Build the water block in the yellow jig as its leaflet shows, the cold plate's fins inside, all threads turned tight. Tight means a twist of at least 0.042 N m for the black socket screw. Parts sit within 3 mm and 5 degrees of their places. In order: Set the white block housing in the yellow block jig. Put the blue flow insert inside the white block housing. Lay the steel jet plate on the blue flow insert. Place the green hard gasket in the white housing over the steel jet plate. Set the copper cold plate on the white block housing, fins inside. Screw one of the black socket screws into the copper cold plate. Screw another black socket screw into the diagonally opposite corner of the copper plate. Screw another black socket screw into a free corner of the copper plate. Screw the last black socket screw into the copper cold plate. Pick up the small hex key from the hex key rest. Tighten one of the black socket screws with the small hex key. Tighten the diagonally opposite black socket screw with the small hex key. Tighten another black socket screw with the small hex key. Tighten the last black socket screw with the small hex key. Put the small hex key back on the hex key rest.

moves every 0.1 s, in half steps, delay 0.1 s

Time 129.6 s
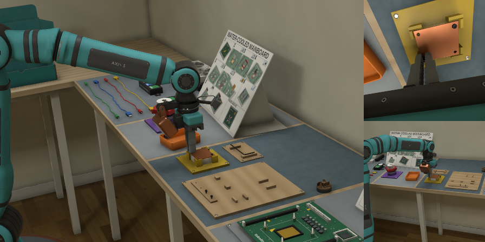C520 R493682672500600500538500407005

R498496499500370500500
R497496501500356500500
R497496500500352500500
R497496499500350500500
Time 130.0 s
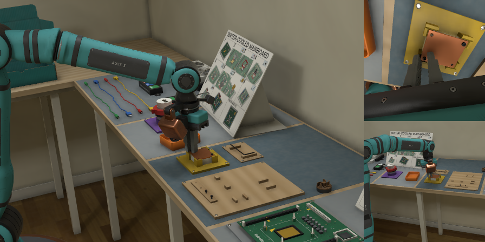C520 R493682672500600500583500445013

R497496499500350500500
R498498500500352500500
R498498500500352500500
R498498500500352500500
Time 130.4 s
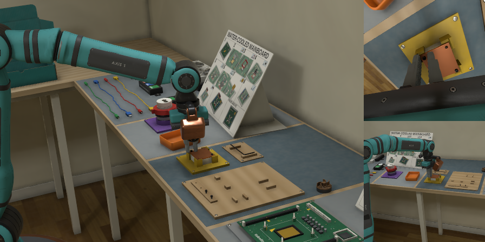C520 R493682672500600500598500522013

R496496498501350498500
R496496499501350498500
R497496500501350499500
R497498499500350500500
